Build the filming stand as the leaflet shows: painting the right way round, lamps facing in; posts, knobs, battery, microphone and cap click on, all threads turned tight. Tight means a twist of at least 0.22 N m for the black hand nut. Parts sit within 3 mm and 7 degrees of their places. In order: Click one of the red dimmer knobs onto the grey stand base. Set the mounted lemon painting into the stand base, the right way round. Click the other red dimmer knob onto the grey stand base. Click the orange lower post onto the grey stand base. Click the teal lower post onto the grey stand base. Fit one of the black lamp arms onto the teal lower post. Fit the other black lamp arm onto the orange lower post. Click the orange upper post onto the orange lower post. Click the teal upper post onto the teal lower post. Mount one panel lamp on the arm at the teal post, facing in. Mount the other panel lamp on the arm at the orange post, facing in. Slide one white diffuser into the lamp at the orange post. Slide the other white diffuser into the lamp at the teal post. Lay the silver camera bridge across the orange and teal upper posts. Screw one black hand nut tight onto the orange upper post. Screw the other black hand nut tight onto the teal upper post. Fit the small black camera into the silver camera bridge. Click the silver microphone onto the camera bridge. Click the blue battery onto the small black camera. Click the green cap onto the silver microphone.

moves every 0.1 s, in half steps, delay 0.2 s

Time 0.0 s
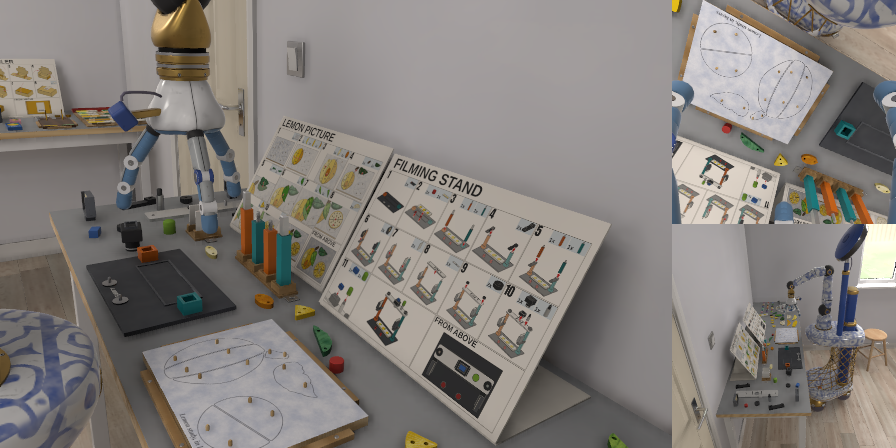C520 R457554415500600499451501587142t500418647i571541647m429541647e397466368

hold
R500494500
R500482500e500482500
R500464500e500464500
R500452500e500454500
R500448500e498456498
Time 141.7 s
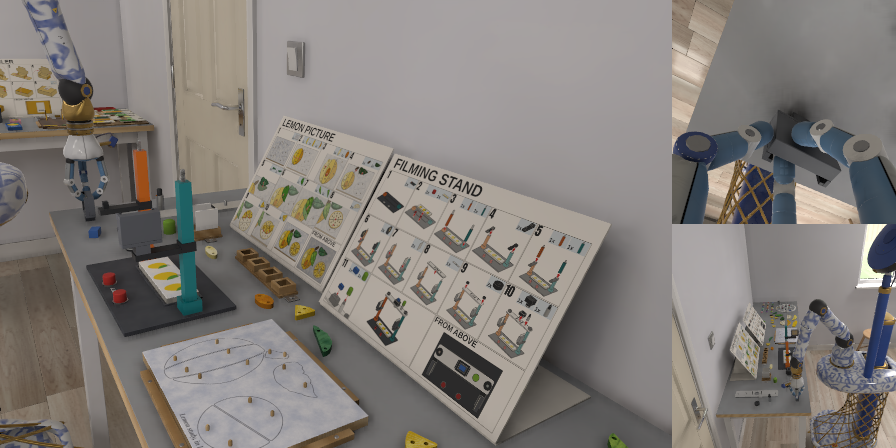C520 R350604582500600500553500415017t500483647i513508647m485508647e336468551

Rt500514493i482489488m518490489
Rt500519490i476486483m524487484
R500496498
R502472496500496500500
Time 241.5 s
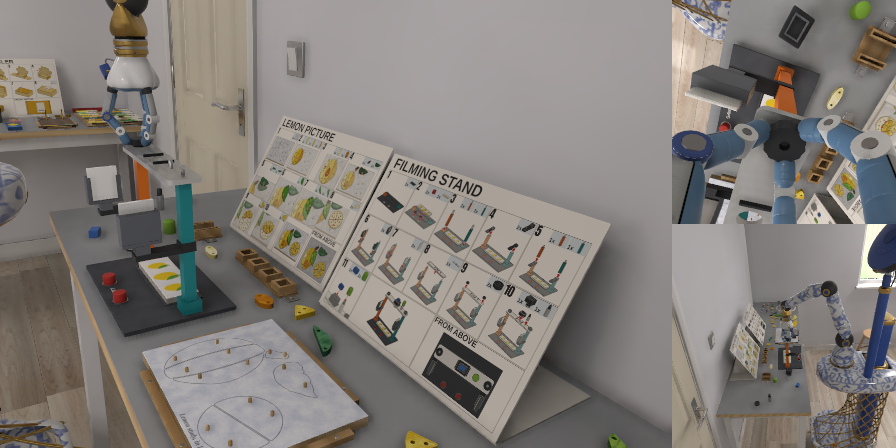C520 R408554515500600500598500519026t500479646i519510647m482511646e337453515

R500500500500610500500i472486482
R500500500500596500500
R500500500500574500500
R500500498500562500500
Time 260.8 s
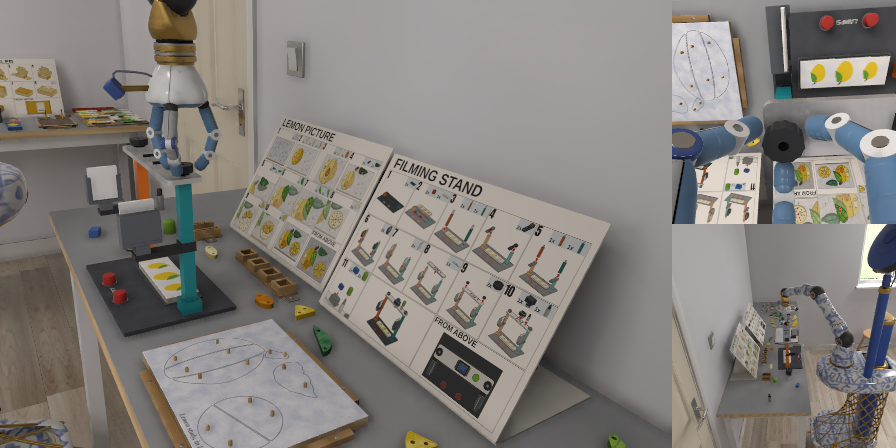C520 R443552464500600499479500598039t500472646i524514647m476514647e367473484

R500498500500434500500
R500500500500476500500
hold
hold
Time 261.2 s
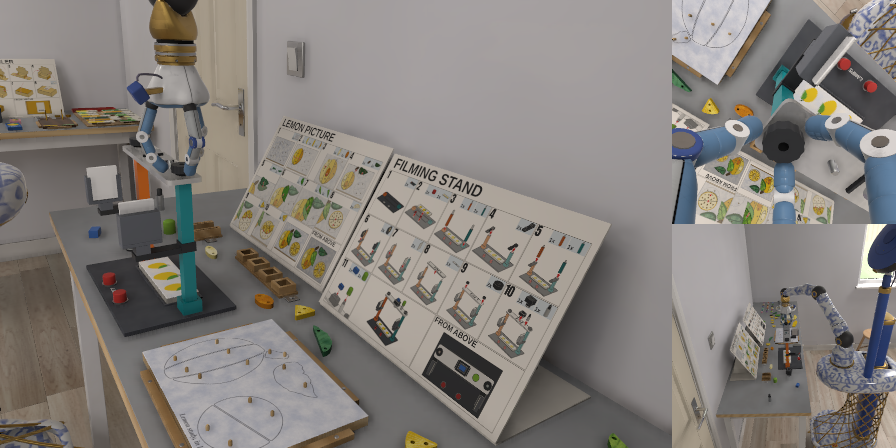C520 R443552464500600499434500576039t500472646i524514647m476514647e366474482

R500498500t500502500i497499500m503498500
R502498502t500504500i496497500m505497500
Ri496497500
R500500500500506500500t500504501i496497500m505497500
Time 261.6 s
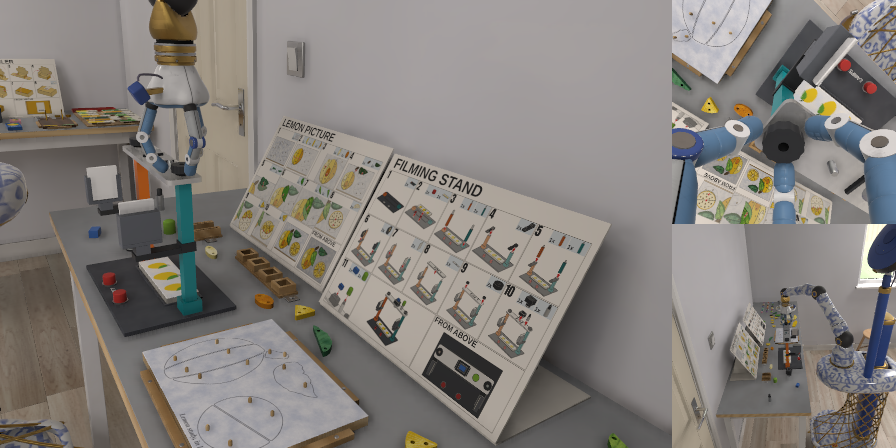C520 R443552464500600499435500576035t500474646i522513647m478513647e366474482

R500500500500546500500t500504501i498499500m505497500
R500500500500588500500t500502500i499500500m501499500
R500500500500608500500t500504498i493498497m506496497
R500502500500612500500t500508496i488495495m510492494
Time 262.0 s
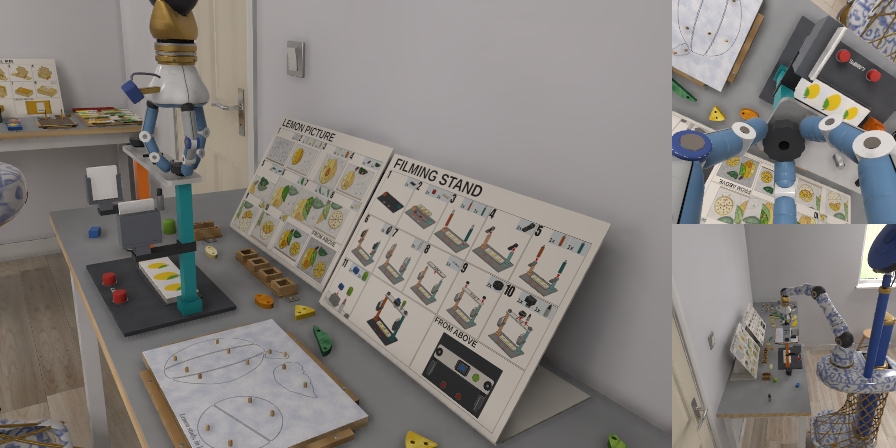C520 R443552464500600499462500593030t500477648i521511647m481512648e367473483

R500502500500612500500t500511495i484492493m514490492
R500500500500612500500
R500500500500612500500
R500500500500612500500i486493493
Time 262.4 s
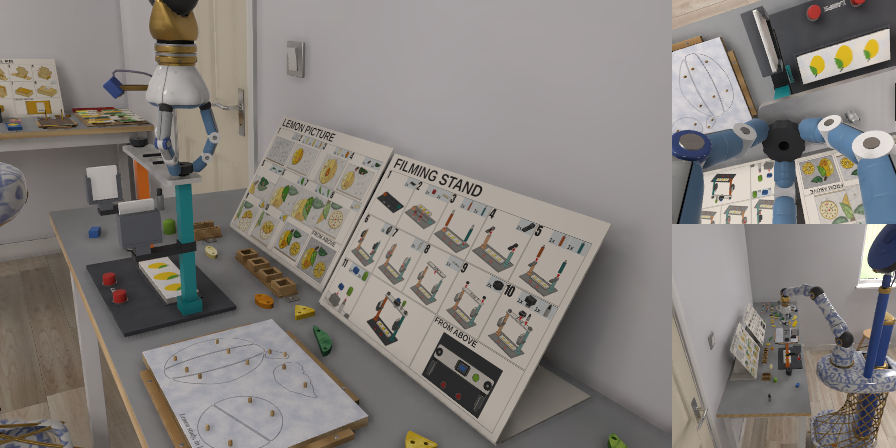C520 R443552464500600500543500590028t500478646i519510646m482511647e368473487

R500500500500614500500
R500500500500614500500
R500500500500614500500e509504529
R500500500500614500500
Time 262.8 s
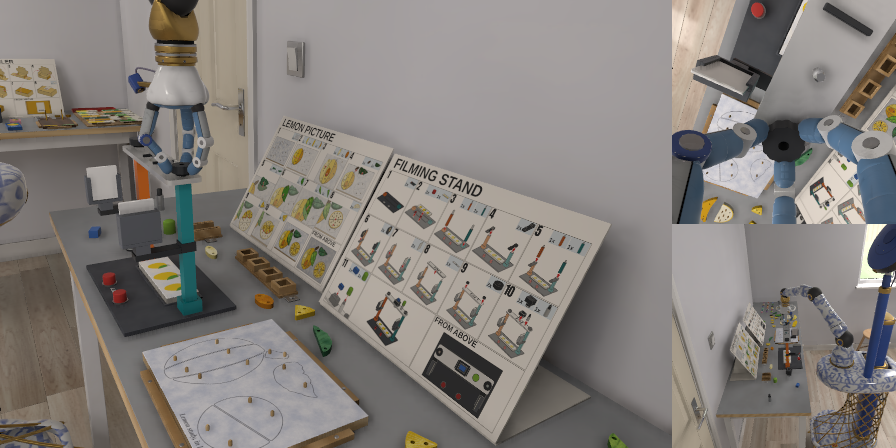C520 R443553464500600500595500530027t500478646i519510646m482511646e369474492

R500500502498612500500
R500500500498612500500
R500500500500612498500
R500500500500614498500
